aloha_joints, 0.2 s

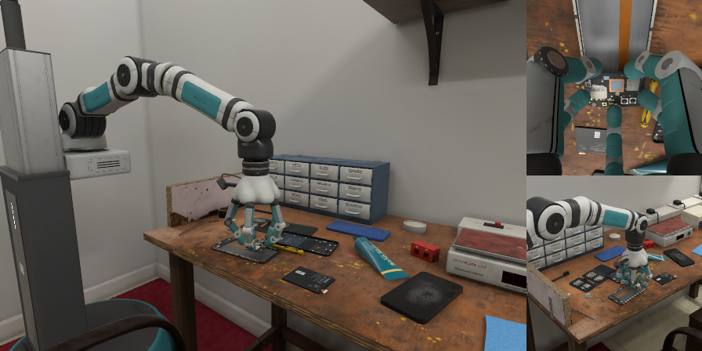R joints 83 65 49 0 65 -37, 151 -719 38, 0 -1 -100, 69 -72 0, 49, tips 0 -33 146, 28 -9 145, 21 27 146, -18 25 145, -33 -12 147. Torso joints 599. Camera -324 -1149 296, 75 64 -17, 65 -76 -1
[1.444, 1.137, 0.860, -0.002, 1.137, -0.640, 0.31, 0.000, -0.033, 0.146, 0.028, -0.009, 0.145, 0.021, 0.027, 0.146, -0.018, 0.025, 0.145, -0.033, -0.012, 0.147, 0.599]

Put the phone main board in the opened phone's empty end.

[1.444, 1.161, 0.828, -0.002, 1.137, -0.638, 0.29, 0.000, -0.032, 0.146, 0.028, -0.009, 0.145, 0.017, 0.024, 0.145, -0.018, 0.024, 0.145, -0.029, -0.010, 0.145, 0.599]
